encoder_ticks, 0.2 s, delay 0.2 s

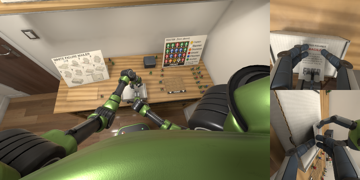R joints -38 -21 104 -16 -70 52, 423 -102 96, 85 -16 -50, 49 -9 87, 0, tips 0 -6 144, 12 10 145, -12 10 146. L joints -32 19 67 37 -71 108, 498 -112 87, 1 1 -100, -12 -99 -1, 32, tips 0 25 145, 12 -25 147, -12 -25 146. Torso joints 787. Base. Head -12 66. Camera 88 -13 949, 40 -9 -91, -21 -98 0
1612,1812,3233,1866,1246,2643,0,0,-6,144,12,10,145,-12,10,146,1683,2268,2816,2468,1236,3273,32,0,25,145,12,-25,147,-12,-25,146,787,0,0,2048,1908,2798

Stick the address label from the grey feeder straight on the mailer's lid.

1613,1813,3234,1867,1245,2641,32,0,-30,145,12,21,146,-12,21,146,1683,2273,2796,2467,1243,3269,39,0,31,147,12,-24,147,-12,-25,146,786,0,0,2048,1908,2798
